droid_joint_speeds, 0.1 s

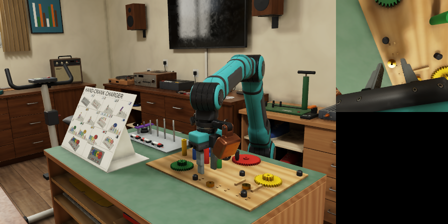R joints -26 28 70 0 82 -63, 842 380 65, 0 -1 -100, -100 1 0, 42. Camera 1467 1044 446, -58 -79 -22, -80 60 -4

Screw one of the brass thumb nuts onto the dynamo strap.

[-0.01, 0.03, 0.02, 0.00, -0.04, -0.06, 0.61]
